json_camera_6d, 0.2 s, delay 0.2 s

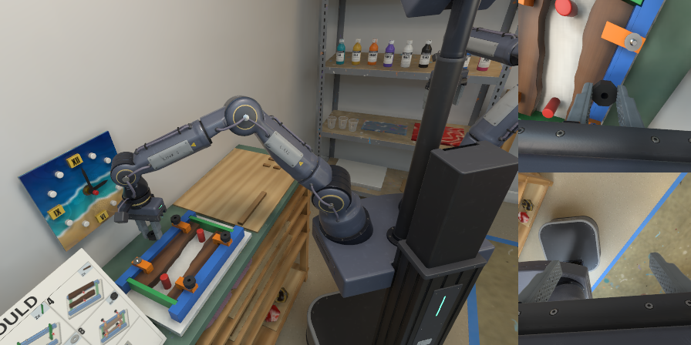R 660 -250 1097, 7 83 56, 98 -17 12, 110. L -304 175 861, 8 82 56, -98 -4 20, 29. Base. Camera 1591, -7 -83 -56
{"right": {"position": [0.660, -0.250, 1.097], "rotation": [-0.197, -0.537, 0.820, 0.978, -0.170, 0.124], "gripper": 0.110}, "left": {"position": [-0.304, 0.175, 0.861], "rotation": [-0.184, 0.569, -0.801, -0.980, -0.038, 0.198], "gripper": 0.029}, "base": [0.000, 0.000, 0.000]}

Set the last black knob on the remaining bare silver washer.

{"right": {"position": [0.659, -0.250, 1.096], "rotation": [-0.197, -0.537, 0.820, 0.978, -0.170, 0.124], "gripper": 0.110}, "left": {"position": [-0.348, 0.214, 0.831], "rotation": [0.036, 0.561, -0.827, -0.996, 0.086, 0.014], "gripper": 0.000}, "base": [0.000, 0.000, 0.000]}
